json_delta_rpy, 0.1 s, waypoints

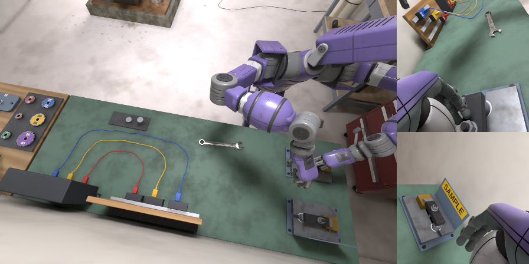R 560 -139 243, 0 0 -100, 90 43 0, 48, tips 15 15 124, 24 78 126, 6 78 125, -10 40 66. L 473 78 86, 0 0 -100, -30 95 0, 29, tips 15 -24 124, 24 -69 125, 7 -69 125, -10 -40 66. Base. Camera 694 -506 878, -40 3 -91, -2 100 4

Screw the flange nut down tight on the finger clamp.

{"right": {"position": {"x": 0.4, "y": -1.0, "z": -0.9}, "rotation": {"roll": 0.0, "pitch": 0.2, "yaw": -0.3}, "thumb": {"thumb_x": 0.1, "thumb_y": -0.8, "thumb_z": 0.0}, "index": {"index_x": 0.4, "index_y": 0.0, "index_z": 0.0}, "middle": {"middle_x": 0.0, "middle_y": -0.1, "middle_z": 0.0}, "ring": {"ring_x": 0.0, "ring_y": 0.0, "ring_z": -0.5}}, "left": {"position": {"x": -2.5, "y": 0.3, "z": 1.2}, "rotation": {"roll": -0.1, "pitch": -0.1, "yaw": 19.9}, "thumb": {"thumb_x": -0.5, "thumb_y": 0.5, "thumb_z": -0.4}, "index": {"index_x": 0.0, "index_y": 0.2, "index_z": 0.2}, "middle": {"middle_x": 0.1, "middle_y": 0.0, "middle_z": -0.9}, "ring": {"ring_x": 0.0, "ring_y": -0.8, "ring_z": -0.5}}, "base": {"forward": -0.1, "left": 0.4, "turn_left": 0.0}}
